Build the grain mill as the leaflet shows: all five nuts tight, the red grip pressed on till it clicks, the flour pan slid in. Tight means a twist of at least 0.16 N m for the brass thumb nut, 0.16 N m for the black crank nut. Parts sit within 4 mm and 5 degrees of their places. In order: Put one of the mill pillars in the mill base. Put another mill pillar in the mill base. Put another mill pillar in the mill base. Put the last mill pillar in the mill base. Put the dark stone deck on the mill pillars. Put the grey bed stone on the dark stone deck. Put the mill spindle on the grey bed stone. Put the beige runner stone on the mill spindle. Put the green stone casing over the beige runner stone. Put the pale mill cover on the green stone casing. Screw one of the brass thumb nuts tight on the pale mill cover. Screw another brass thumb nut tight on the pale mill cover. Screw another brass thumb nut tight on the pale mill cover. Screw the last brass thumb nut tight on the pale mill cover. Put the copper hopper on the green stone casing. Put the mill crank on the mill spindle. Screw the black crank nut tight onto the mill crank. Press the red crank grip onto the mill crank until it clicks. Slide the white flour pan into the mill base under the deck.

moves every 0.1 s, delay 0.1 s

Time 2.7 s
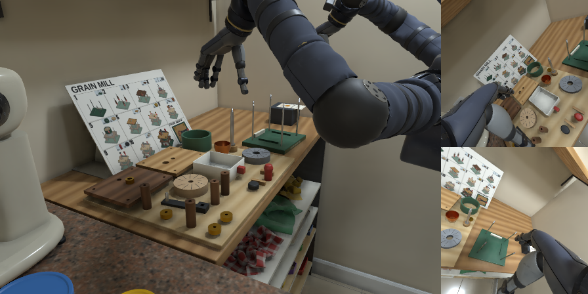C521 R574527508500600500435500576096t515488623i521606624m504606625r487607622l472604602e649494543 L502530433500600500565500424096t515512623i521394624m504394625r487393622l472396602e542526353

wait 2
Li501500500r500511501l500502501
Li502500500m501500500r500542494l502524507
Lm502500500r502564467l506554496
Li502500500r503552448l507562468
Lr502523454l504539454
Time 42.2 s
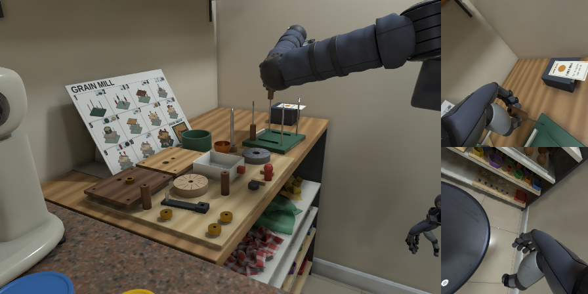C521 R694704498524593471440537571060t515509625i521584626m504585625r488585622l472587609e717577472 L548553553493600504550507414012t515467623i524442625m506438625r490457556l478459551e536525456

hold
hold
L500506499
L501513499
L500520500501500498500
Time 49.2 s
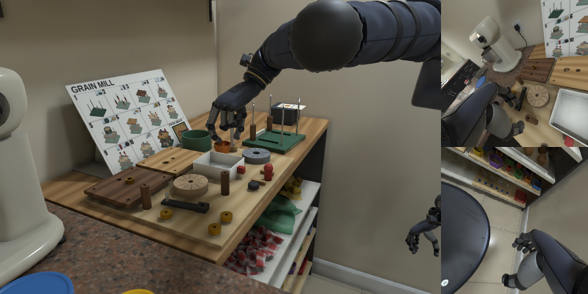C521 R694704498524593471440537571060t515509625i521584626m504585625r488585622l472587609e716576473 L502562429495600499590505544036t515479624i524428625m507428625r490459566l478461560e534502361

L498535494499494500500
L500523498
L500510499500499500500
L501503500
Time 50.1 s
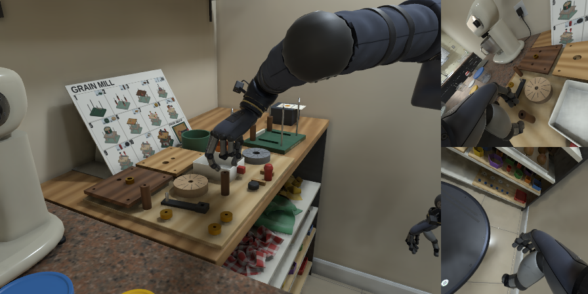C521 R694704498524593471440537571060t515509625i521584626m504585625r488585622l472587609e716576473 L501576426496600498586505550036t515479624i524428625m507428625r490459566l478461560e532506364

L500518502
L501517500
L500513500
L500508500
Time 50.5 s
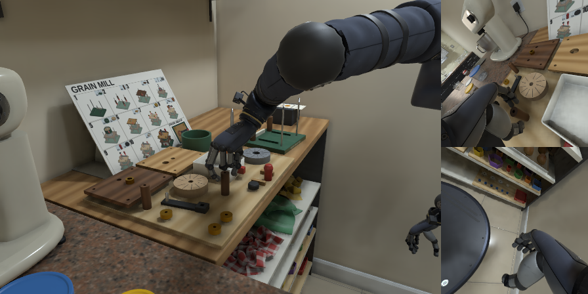C521 R694704498524593471440537571060t515509625i521584626m504585625r488585622l472587609e716576473 L501584428496600498586505550036t515479624i524428625m507428625r490459566l478461560e531509366

hold
hold
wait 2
Lt500496500i499504500m500504500
L499499499t500489500i499511500m500511500
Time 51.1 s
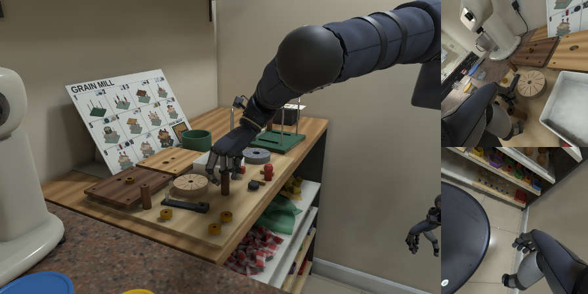C521 R694704498524593471440537571060t515509625i521584626m504585625r488585622l472587609e716576473 L501586428496600498586505550036t515479624i524428625m507428625r490459566l478461560e530510367

Lt500489500i500511500m500511500
Lt500489500i500510500m500511500
Lt500497500i500505500m500505500
Lt500499499i500500499m499501499r500500499
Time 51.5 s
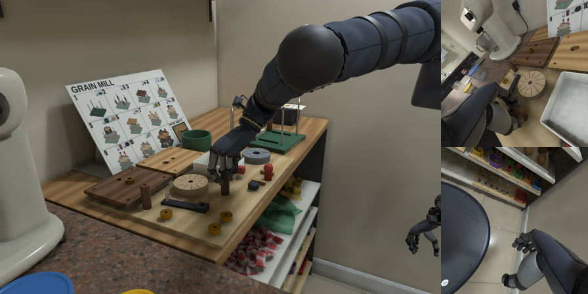C521 R694704498524593471440537571060t515509625i521584626m504585625r488585622l472587609e716576473 L500586427496600498586505550015t515469625i524440625m507438626r490459566l478461560e531510367

Lt501492497i499502498m499504497r500500497l501499498
Lt501485495i499505498m499506497
L500496500t501485495i499506498m500507497r500500497l501500497
L500491500m500508497r500500497l501500497
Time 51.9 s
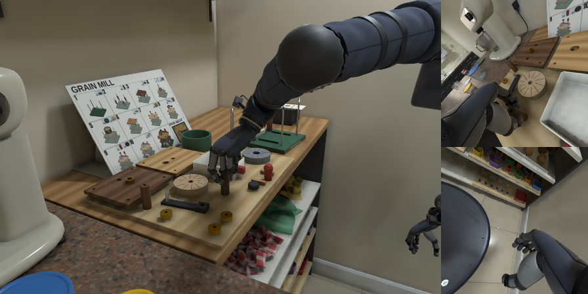C521 R694704498524593471440537571060t515509625i521584626m504585625r488585622l472587609e716576473 L500586427496600498586505550013t516468624i523441624m506438625r490459564l479460558e530510367

L500483500t500492498i499504499m500507498r500500497
L501478500499500500500r500500497l500500498
L501479500r500500497l500500498
L500483500t500491497l500500498
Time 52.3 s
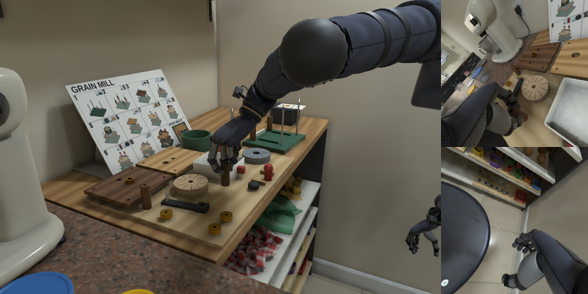C521 R694704498524593471440537571060t515509625i521584626m504585625r488585622l472587609e716576473 L500578427495600497586505550013t515468624i523441625m506439625r490460561l479461555e531507365

L500491500t500490497m500506497r500499497l500499498
L500497500
hold
Lr499499498l500499499
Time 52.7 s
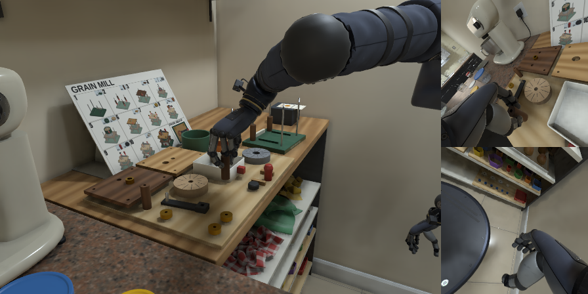C521 R694704498524593471440537571060t515509625i521584626m504585625r488585622l472587609e716576473 L500575427496600497586505550013t515468624i523442625m506439625r490459558l479460553e532506364

L500498500
L500491500500501500500
L501481502500504500500
L502468506500508500500
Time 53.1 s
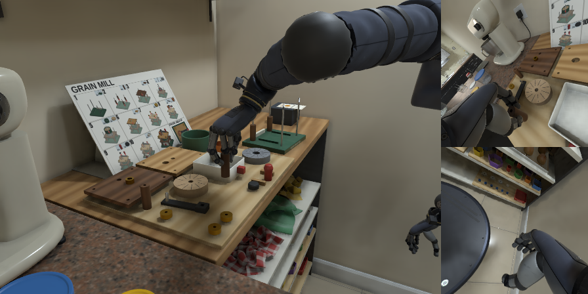C521 R694704498524593471440537571060t515509625i521584626m504585625r488585622l472587609e716576473 L500572428496600497587505549013t515468624i523442625m506439625r490458556l478459552e532506364

L504459511500512500500
L508458520500514500500
L511463530501516500500
L513472540501517500500t499490497r500499499l500499499
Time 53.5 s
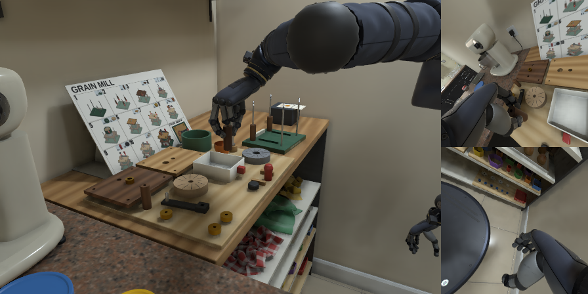C521 R694704498524593472440537571060t515509625i521584626m504585625r488585622l472587609e716576473 L503555434495600498594506532013t515468624i523442625m506439625r490458556l478459552e533502362

L515479545500517500500t499488496i500504498m500507497
L518483547500516500500t499490497i500504499m500506498e481511535
L520483546500516500500i500503499e483510539
L522482544500515500500t500491498e485510541
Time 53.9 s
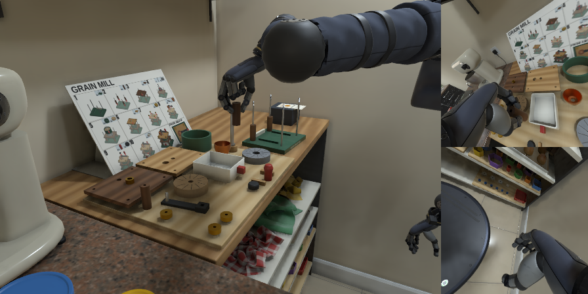C521 R694704498524593471440537571060t515509625i521584626m504585625r488585622l472587609e716577472 L510546454495600500600505508013t515468624i524442624m507438625r490457555l478458551e526507374

L524484543500515500500e487507542
L524483543501514500500e489503544
L525483543501513500500e490497543
L528484542501513500500e493486544
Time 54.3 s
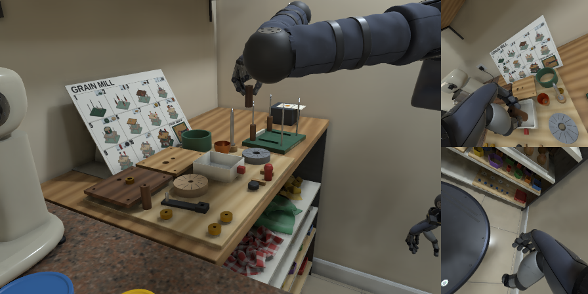C521 R694704498524593471440537571060t515509625i521584626m504585625r488585622l472587609e716577472 L520539473495600501599506486013t514468624i524442624m507438625r490457555l478458551e520510392

L530486541501513500500e495477541
L532489540500511500500e497472542
L533492539500509500500t501489497m499507497e501471543
L535496538501508500500t501490497e504469541
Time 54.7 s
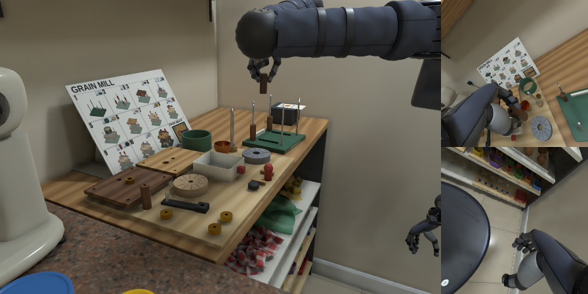C521 R694704498524593471440537571060t515509625i521584626m504585625r488585622l472587609e716577472 L533533491495600502595506469013t514468624i524442624m507438625r490457555l478458551e518502411

L537502536501507500500t501489497i499503499e508468541
L534510531501508500500t500490497e509479536
L529518525500509499500t500488496i499504499m500508497e507495528
L517520515500508499500t501486495m500508496
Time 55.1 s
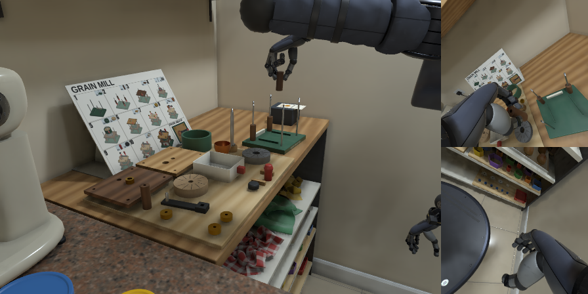C521 R694704498524593471440537571060t515509625i521584626m504585625r488585622l472587609e716576472 L547535504494600504591507459013t515468624i524442624m506438625r490457555l478458551e521489429

L507518506501506500500t500488497m500508497
L501510501501504500500t500491497i499503499m499507497
L500503499t500492498
Lt500491497
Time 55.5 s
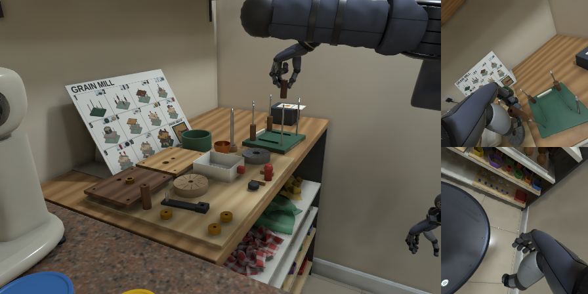C521 R694704498524593471440537571060t515509625i521584626m504585625r488585622l472587609e716577472 L551542508495600504587506451013t515468624i523442625m506438625r490457555l478458551e522492434

hold
L500501500
L500507500
L501513501
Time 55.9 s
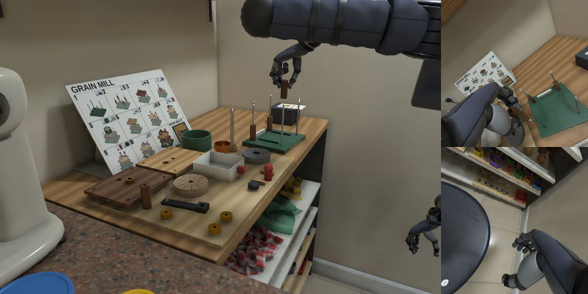C521 R694704498524593471440537571060t515509625i521584626m504585625r488585622l472587609e716577472 L551542508495600504587506451013t515468624i523442625m506439625r490457555l478458551e522492433

L501513501
L501511501
L501509500
L500508500
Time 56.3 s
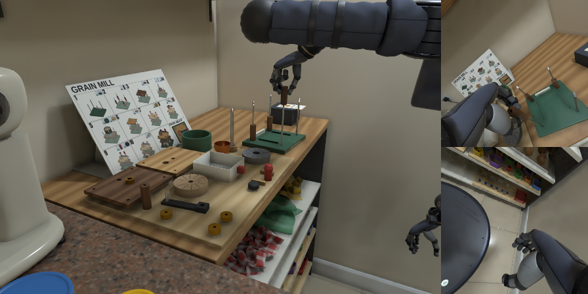C521 R694704498524593471440537571060t515509625i521584626m504585625r488585622l472587609e716577472 L552548509495600504587506451013t515468624i523442625m506439625r490457555l478458551e522495434

L500508500
L500509500
L500508500
L500507500
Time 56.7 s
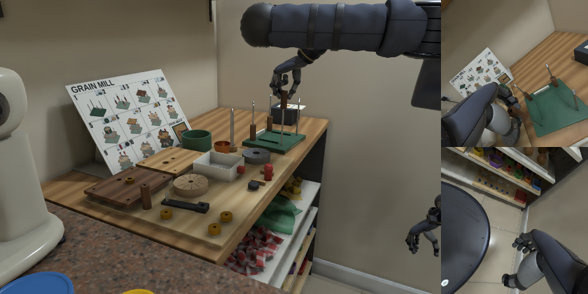C521 R694704498524593471440537571060t515509625i521584626m504585625r488585622l472587609e716577472 L552551509495600504587506451013t515468624i523442625m506439625r490457555l478458551e522497435

L500504500
hold
L500500500
hold
L500501500
L500506500
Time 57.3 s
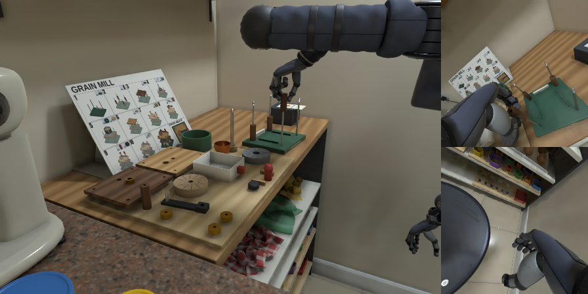C521 R694704498524593471440537571060t515509625i521584626m504585625r488585622l472587609e716577472 L552553509495600504587506451013t515468624i523442625m506439625r490457555l478458551e522499435

L500513499
L500520499502500498500t499491498m500506498e499509496
L499524499505500497500e497514490
L498526498510500495500e496519482
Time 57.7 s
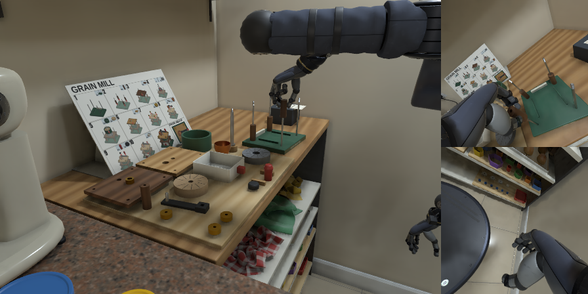C521 R694704498524593471440537571060t515509625i521584626m504585625r488585622l472587609e716576472 L552560509497600506587506451013t514468624i523442625m506439625r490457555l478458551e521501434

L498527497513500493500e495520475
L498526497515500492500
L498526497514500492500t500489497i500504499m500507497
L499528497511500493500t500487496i500505498
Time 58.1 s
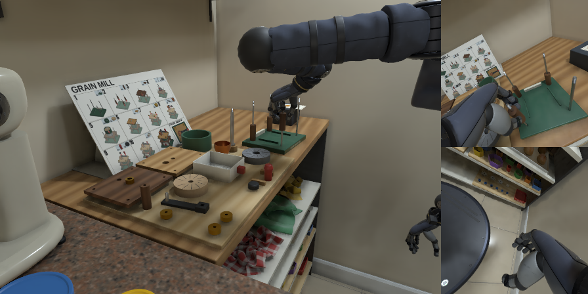C521 R694704498524593471440537571060t515509625i521584626m504585625r488585622l472587609e716577472 L552571509507597525587506452013t514469624i523442625m506439625r490457555l478458551e520510425

L499529498508500495500t501485495m500508496
L499525499i499505498e502513494
L500518499
L500512500
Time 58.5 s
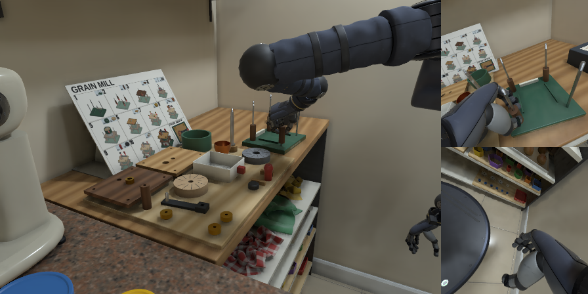C521 R694704498524593471440537571060t515509625i521584626m504585625r488585622l472587609e716577472 L552582508513593534588505452012t514468624i524442624m506439625r490457555l478458551e520518418

L500509500t500489497i499504499m500507498
Lt500492498i499503499m500506498
Lt500491497
Lt500489496i499505498m500507497
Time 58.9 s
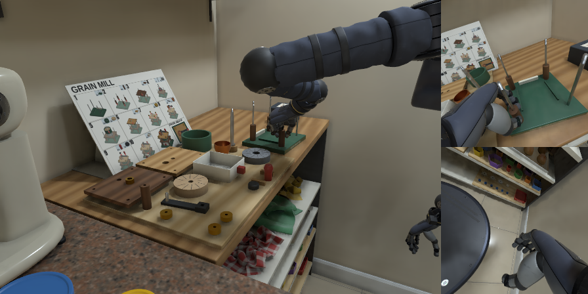C521 R694704498524593471440537571060t515509625i521584626m504585625r488585622l472587609e717577472 L552585508513593534588506452013t514468624i524442625m506438625r490457555l478458551e520520418

Lt500487496m500508497
Lt500489497m500506498
Lt500496500i500501500m500502500
Lt500501500i500499500m500499500
Lt500502500i500497500m500498500
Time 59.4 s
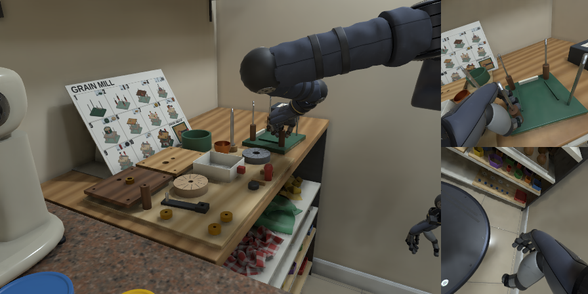C521 R694704498524593471440537571060t515509625i521584626m504585625r488585622l472587609e716577472 L552585508513593534588506452013t514469624i524442624m507438625r490457555l478458551e520520418

Lt500503500i500496500m500496500
Lt500504500i500495500m500496500
L500500500t500508500i500489501m500492500r500501504l501502503
Ll501503505
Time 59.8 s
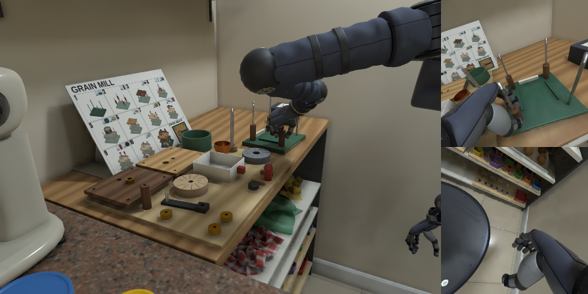C521 R694704498524593471440537571060t515509625i521584626m504585625r488585622l472587609e717577472 L552585508513593534588505453020t514472624i524438625m507435625r490457555l478458551e520520418

Lt501505500r500502507l500501503
Li500497500r500501503l500501505
Lr500500502
Lr500500502l501501504
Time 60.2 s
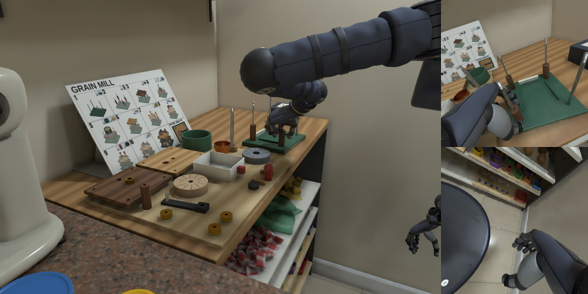C521 R694704498524593471440537571060t515509625i521584626m504585625r488585622l472587609e717577472 L552585508513593534588505452035t515479624i524429625m507428625r490459562l478460555e520520418

hold
Lr500500502
Lr500500502
Lr500500502
L500498500m500499500
L500490500
